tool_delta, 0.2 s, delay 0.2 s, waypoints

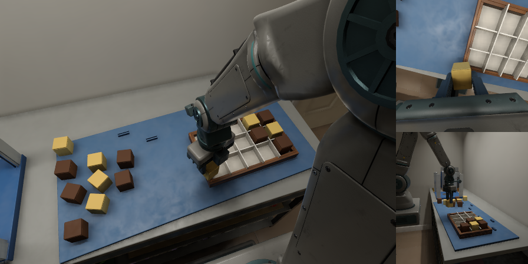R 36 556 281, -1 100 0, 78 1 63, 38. Base. Camera 696, 1 82 57, 100 -1 0

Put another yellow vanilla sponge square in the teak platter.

R478603499499500509498 B500500500
